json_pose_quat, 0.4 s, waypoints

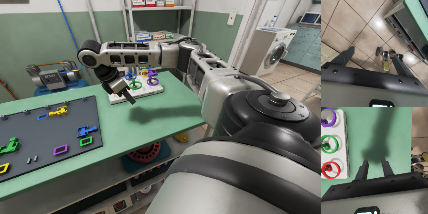R 435 -345 972, -14 -39 -91, -94 35 0, 36. L 420 358 1068, 0 0 -100, 0 -100 0, 110. Base. Head -55 40. Camera 89 -70 1280, 44 -63 -64, -82 -57 0
{"right": {"position": [0.435, -0.345, 0.972], "rotation": [0.173, 0.559, -0.802, 0.121], "gripper": 0.036}, "left": {"position": [0.420, 0.358, 1.068], "rotation": [0.000, 1.000, 0.000, 0.000], "gripper": 0.110}, "base": [0.000, 0.000, 0.000], "head": [-0.959, 0.696]}

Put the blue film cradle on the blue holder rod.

{"right": {"position": [0.501, -0.214, 0.944], "rotation": [0.193, 0.483, -0.847, 0.111]}, "left": {"position": [0.421, 0.358, 1.069], "rotation": [0.001, 1.000, 0.000, 0.001]}}
